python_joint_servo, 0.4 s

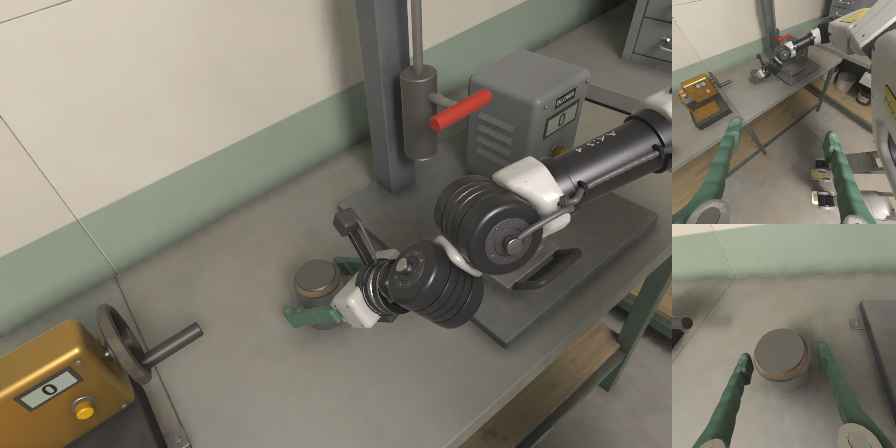R joints 66 74 -57 106 -27 -54 -66, 637 -610 913, 69 -40 -61, -50 -86 1, 99. L joints 126 38 -45 143 -66 16 -62, 350 15 1285, 10 -79 -60, -98 1 -17, 124. Torso joints 443. Camera 458 -204 1449, 23 -70 -68, -97 -17 -15
right.servo_j([1.149, 1.295, -0.990, 1.846, -0.467, -0.939, -1.146])
right.gripper.move(0.099)
left.servo_j([2.196, 0.665, -0.788, 2.492, -1.153, 0.274, -1.082])
left.gripper.move(0.124)
torso.move(0.443)

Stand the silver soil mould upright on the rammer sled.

right.servo_j([1.148, 1.290, -0.992, 1.828, -0.447, -0.923, -1.163])
right.gripper.move(0.060)
